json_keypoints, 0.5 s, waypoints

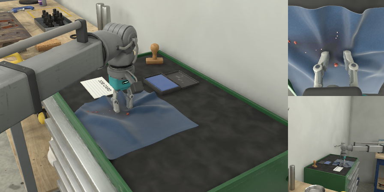R 441 -722 12, 0 -1 -100, 1 -100 1, 27. Camera -209 -405 448, 75 -44 -49, -51 -86 -1
{"arm": {"points": [440.7, -720.7, 132.3, 440.9, -697.8, 12.2, 441.2, -745.3, 12.5]}}

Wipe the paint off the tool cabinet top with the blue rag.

{"arm": {"points": [454.6, -752.6, 130.3, 454.9, -729.6, 10.2, 454.8, -776.6, 10.4]}}
